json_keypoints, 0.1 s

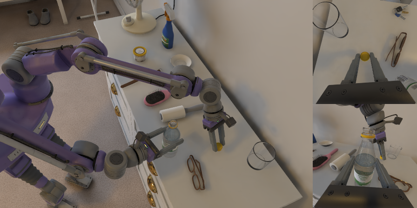R 596 158 124, 51 84 -20, 85 -52 1, 59. L 758 216 67, 38 -21 -90, -48 -88 0, 31. Camera 692 -288 885, -22 57 -79, 92 39 3
{"right": {"points": [534.7, 57.4, 147.3, 561.9, 178.5, 123.4, 629.7, 137.3, 123.8]}, "left": {"points": [712.8, 241.0, 174.8, 746.2, 193.9, 66.6, 770.5, 238.5, 66.6]}}

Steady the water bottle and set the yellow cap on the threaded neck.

{"right": {"points": [534.6, 57.9, 146.5, 563.1, 178.0, 122.4, 628.0, 138.8, 122.7]}, "left": {"points": [713.1, 241.3, 174.1, 747.4, 195.6, 65.9, 770.0, 236.9, 65.9]}}
